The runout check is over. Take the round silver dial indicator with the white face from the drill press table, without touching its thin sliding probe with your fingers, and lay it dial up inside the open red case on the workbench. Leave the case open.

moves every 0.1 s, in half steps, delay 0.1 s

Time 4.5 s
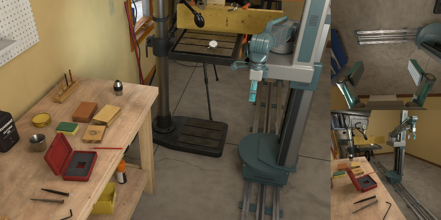C534 R587678546500600500530500595096e598628568

hold
R496502514500498500500
R488506535500496500500
R478510564500494500500
R469514590500492500500
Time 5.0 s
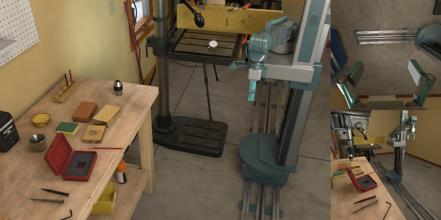C534 R585679551500600500528500596096e596629573

R465516607500490500500
R463516619500488500500
R464516624502488499500
R464516626502488499500
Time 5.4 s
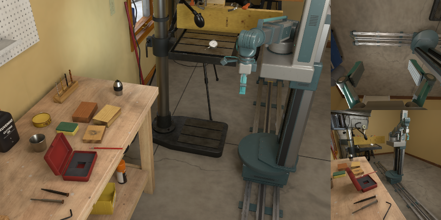C534 R579682571500600500521500598096e592632591

R466516627503488500500
R468514628503488500500
R471514628504488499500
R471514628503488497500
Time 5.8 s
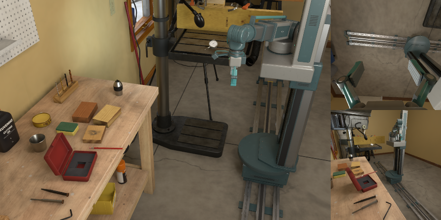C534 R574684591501600501515499599096e589634607

R473514628503488497500
R475512630504488499500
R478512630506488498500
R479512629506488498500
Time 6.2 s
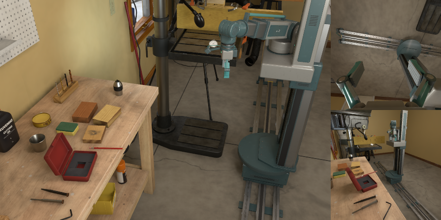C534 R568687617502600503507497600096e585637631

R480512630507488496500
R482510632507488496500
R483510631507488496500
R486510631507488496500
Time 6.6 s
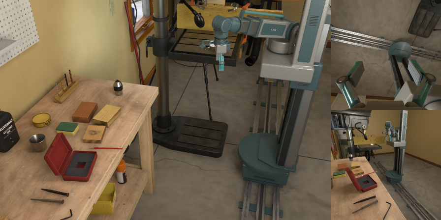C534 R565688637504600506500494600096e583639645

R486512631506488498500
R489512631506488500500
R489512631505488503500
R490510633508488503500
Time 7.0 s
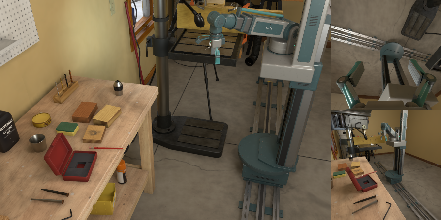C534 R563691663505599509492491599096e582641668

R493510633510488502500
R496512633513488500500
R497514632515488495500
R500514632516488491500
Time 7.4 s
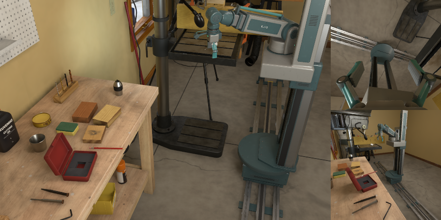C534 R562693686504599515484486598096e582644684

R501514633516488488500
R504514634518488487500
R506516632518488484500
R509516633520488483500
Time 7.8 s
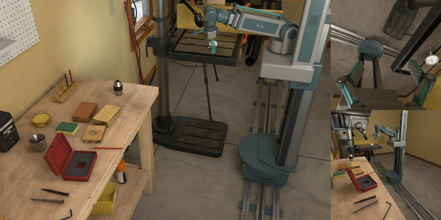C534 R562696710510596525476478595096e581647699

R510518631520490480500
R513520631520490477500
R516522632519492476500
R520524631519492473500
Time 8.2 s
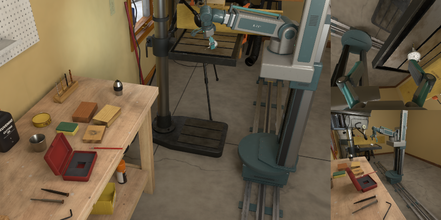C534 R565699733521591536467472590096e578652712

R523526628518492474500
R525528624519492476500
R525530615516492481500
R526530604514494488500
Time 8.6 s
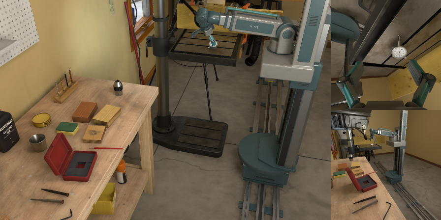C534 R569704755532583545458470586096e576660725

R525528587
R522526571
R515520548
hold
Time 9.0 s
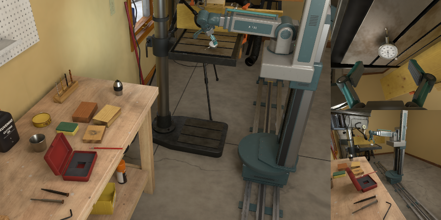C534 R573709768533581548456468584096e578664733

R502504509
hold
hold
R506520510499498498500
R511538519499494498500
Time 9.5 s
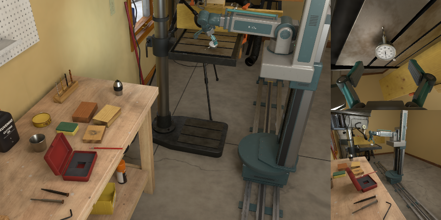C534 R574710770533581549456467584096e579665736

R518552527499494498500
R518550527500494500500
R515542524
R511532519500498500500
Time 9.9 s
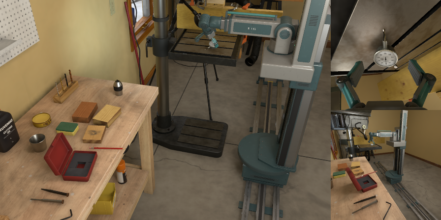C534 R576717774532581549454468583096e582671738

R506518513
R502508506
hold
R500500500500500500460
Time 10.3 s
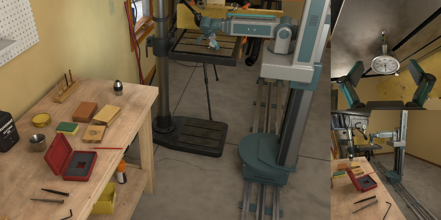C534 R578721776532581549453468582096e583674740

R500500500500500500460
R500500500500500500460
R500500500500500500460
R500500500500500500460
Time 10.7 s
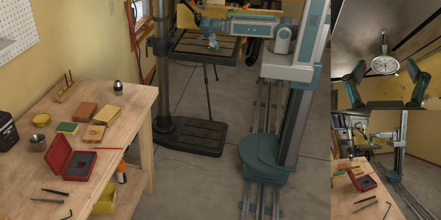C534 R578721776532581549453468582082e583674740

R500500500500500500460
R500500500500500500490
R500500500500500500490
R500500500500500500490
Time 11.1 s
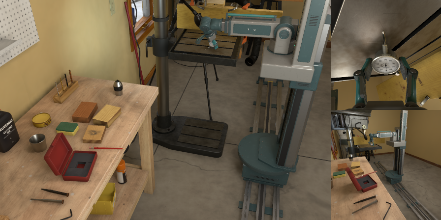C534 R578721776532581549453468582060e583674740

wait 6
R493486492
R484470482
R467452465497496500500
R449442447493492498500
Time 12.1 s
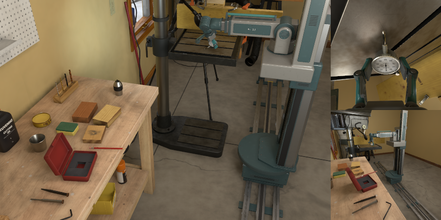C534 R577719775532581549453469582059e583673739

R430442428492486497500
R418448415489484496500
R412458407489484496500
R409468404486484496500
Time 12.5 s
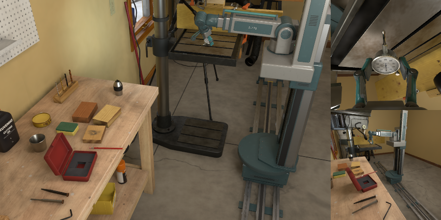C534 R564708762529583547446474580059e570662728

R405476402486482496500
R405480402487482498500
R404484401487482498500
R404486401487482498500
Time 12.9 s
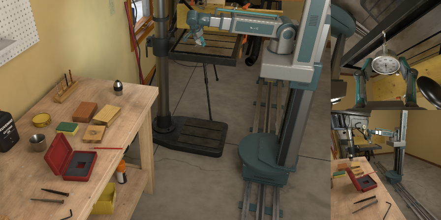C534 R550704747526586544438480576059e559658719

R403490399487482498500
R404494401487482498500
R404496401489482499500
R404496401490480498500
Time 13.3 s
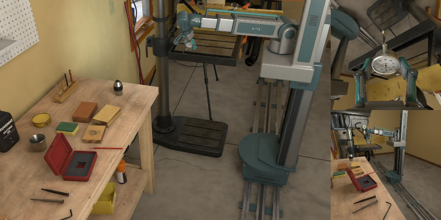C534 R531702727523589540429487569059e541655703

R403496399490480498500
R404498398487480498500
R405500399489482499500
R405500402489482499500
